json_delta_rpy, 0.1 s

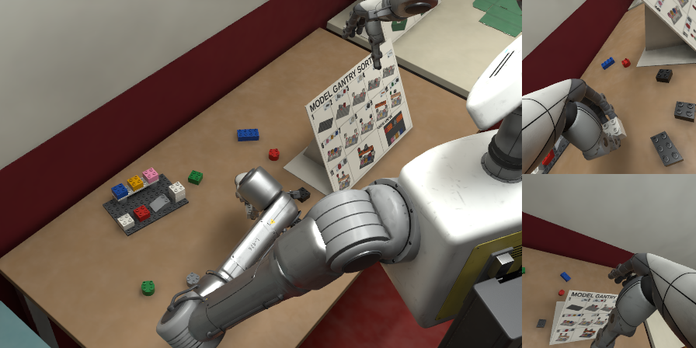R 559 -54 500, 0 0 -100, 100 0 0, 104, tips 9 -10 133, 25 112 135, 7 113 135, -11 113 131. L 507 202 101, 0 -1 -100, -98 19 0, 25, tips 15 -29 134, 27 -69 135, 7 -71 135, -11 -46 60. Base. Camera -386 624 1306, 61 -30 -74, -37 -93 7

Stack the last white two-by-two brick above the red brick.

{"left": {"position": {"x": 8.9, "y": 21.9, "z": 0.8}, "rotation": {"roll": -0.1, "pitch": -0.1, "yaw": 2.1}, "grip": 0.10}}
